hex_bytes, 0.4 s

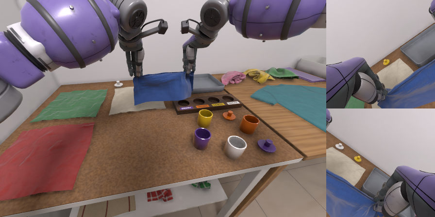R 94 174 506, -2 100 8, -20 -9 98, 0, tips 16 35 124, 22 48 125, 7 46 124, -12 47 121. L -88 174 469, -2 100 8, 20 8 -98, 0, tips 12 -42 124, 21 -45 124, 2 -48 126, -13 -47 122. Base. Head -12 35. Camera 365, 0 58 81, 100 0 0

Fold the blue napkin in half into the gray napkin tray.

800800800800800800FFF800800800800800800800800800800800800800800800800800800FFF800800800800800800800800800800800800B214A57FB800800
